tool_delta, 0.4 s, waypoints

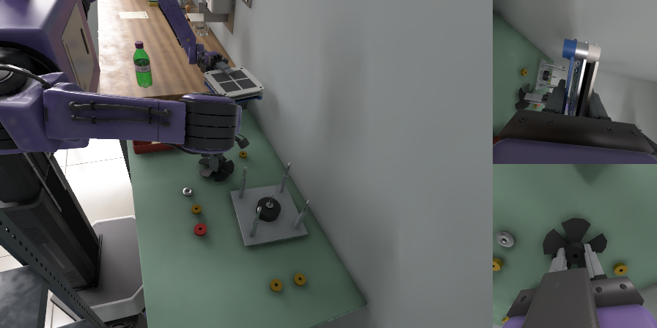R -18 665 640, 0 100 0, 26 0 97, 36. L 1 493 898, 66 1 -75, 1 -100 0, 36. Base. Camera 696, 9 71 69, 99 -13 0

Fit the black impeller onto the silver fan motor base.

R499499475500500500490 L500501500499500500464 B500500500
